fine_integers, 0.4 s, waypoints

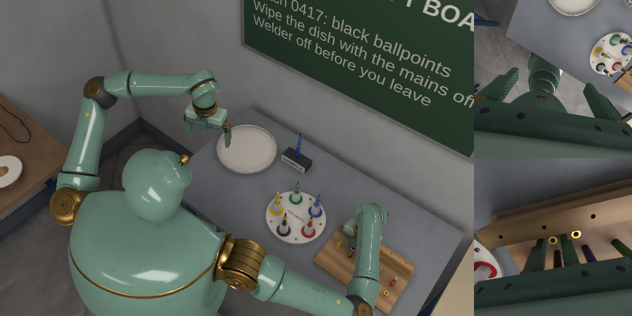R 382 -512 876, 0 1 -100, -34 -94 -1, 24. L 412 -1 1201, 0 0 -100, 0 -100 0, 110. Base. Camera -318 -401 2166, 56 24 -79, 36 -93 -3
38213,-51248,87562,-30850,5426,-40,2410,41197,-139,120059,-31414,-3,17,11000,0,0,0

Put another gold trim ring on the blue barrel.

38246,-51265,87504,-30898,5461,-32,10,41175,-129,120057,-31418,-5,14,11000,-8,-7,1
